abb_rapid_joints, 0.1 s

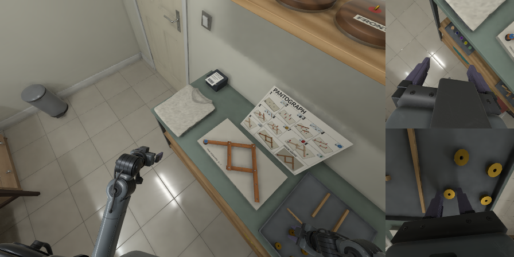R joints 67 88 -131 111 -29 -19 34, 179 -484 31, 0 0 -100, -92 38 0, 35. L joints -27 -1 4 132 -5 -78 2, 369 261 158, 47 2 -88, 1 -100 -2, 94. Torso joints 569. Base. Camera 220 14 860, 42 10 -90, 23 -97 0
T_ROB_R: MoveAbsJ [67.5,88.4,-130.7,110.6,-28.5,-19.0,33.7], vmax, fine, tool0;
T_ROB_R: g_MoveTo 35.4;
T_ROB_L: MoveAbsJ [-26.8,-1.3,3.6,132.4,-4.9,-77.5,1.5], vmax, fine, tool0;
T_ROB_L: g_MoveTo 94.0;
Set_torso [568.7];
Set_base [0.0,0.0,0.0];

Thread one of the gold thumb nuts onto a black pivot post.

T_ROB_R: MoveAbsJ [66.5,87.2,-131.2,109.5,-26.9,-18.9,34.0], vmax, fine, tool0;
T_ROB_L: MoveAbsJ [-26.8,-1.4,3.6,132.4,-5.0,-77.5,1.5], vmax, fine, tool0;
Set_base [-0.1,-0.1,0.0];
